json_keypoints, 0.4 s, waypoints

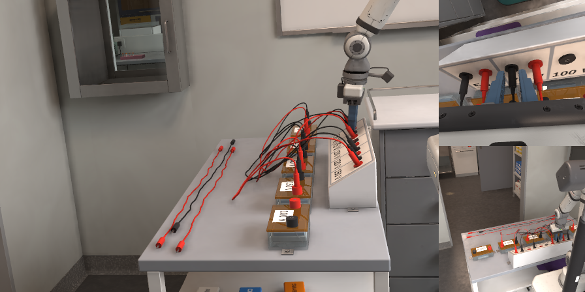R 369 -73 125, 9 -10 -99, 11 99 -9, 21. Camera 351 1624 516, 22 -94 -25, -97 -21 -9
{"arm": {"points": [358.3, -61.5, 243.6, 367.2, -93.6, 126.5, 371.7, -52.8, 122.9]}}

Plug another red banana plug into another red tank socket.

{"arm": {"points": [377.6, -36.4, 314.2, 377.7, -67.2, 196.4, 385.2, -26.8, 193.1]}}
